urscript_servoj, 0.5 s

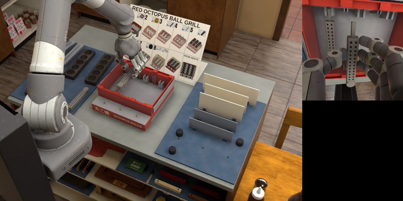R joints -34 43 -22 99 -1 49 75, 605 140 989, 2 -12 -99, 20 -97 12, 19, tips 0 -22 175, 30 20 178, 0 20 178, -30 20 178. Torso joints 884. Base. Camera -349 -769 2146, 53 45 -72, 63 -77 -1
servoj([-0.6005, 0.7449, -0.3809, 1.7300, -0.0247, 0.8524, 1.3114])
rq_move(224)
set_thumb([0.000, -0.022, 0.175])
set_index([0.030, 0.020, 0.178])
set_middle([0.000, 0.020, 0.178])
set_ring([-0.030, 0.020, 0.178])
set_torso([0.884])
set_base([0.000, 0.000, 0.0000])

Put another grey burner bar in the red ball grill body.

servoj([-0.5264, 0.8567, -0.3570, 1.6699, 0.0222, 0.7829, 1.2866])
rq_move(249)
set_thumb([0.000, -0.007, 0.169])
set_index([0.030, 0.012, 0.175])
set_middle([0.000, 0.010, 0.175])
set_ring([-0.030, 0.012, 0.175])
set_base([0.000, 0.000, 0.0001])
